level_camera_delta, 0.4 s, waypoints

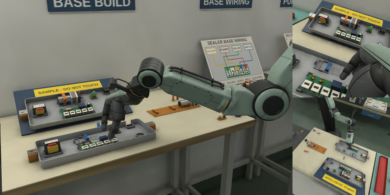R -136 374 802, -33 93 -14, -44 -2 90, 30, tips 19 22 148, 19 89 150, 8 53 79, -13 50 71. Base. Camera 439, -1 31 95, 100 2 0

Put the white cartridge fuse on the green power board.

R506496494500500500501t500500500i501501500m500500509r500498508 B500500500
